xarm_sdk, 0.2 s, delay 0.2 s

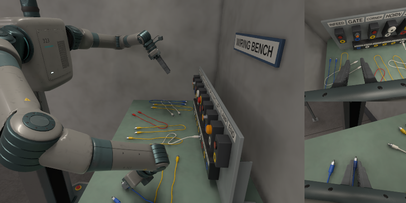R 477 -255 17, -51 31 -80, 52 86 0, 12. L 611 407 321, 57 0 -82, 1 -100 1, 34. Base. Camera 667 -794 607, -13 91 -38, 99 12 -3
right.set_servo_cartesian([477.5, -255.0, 16.8, 180.0, -36.4, 149.0])
right.set_gripper_position(80)
left.set_servo_cartesian([611.4, 406.8, 321.1, 179.6, -35.1, 1.0])
left.set_gripper_position(229)
base.move(0.0, 0.0, 0.0)

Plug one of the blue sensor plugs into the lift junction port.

right.set_servo_cartesian([479.0, -253.9, 58.5, 180.2, -36.3, 144.0])
right.set_gripper_position(2)
left.set_servo_cartesian([611.5, 406.6, 321.2, 179.7, -35.1, 1.0])
